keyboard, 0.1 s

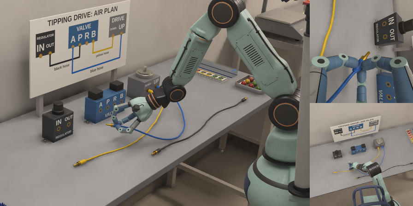R -66 847 1662, -79 61 -7, -38 -39 84, 9, tips 0 -15 132, 8 4 130, -12 7 132. Base. Camera 1769, 4 41 91, 100 -9 0

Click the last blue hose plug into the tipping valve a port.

> a2 f1 w12 e4 x9
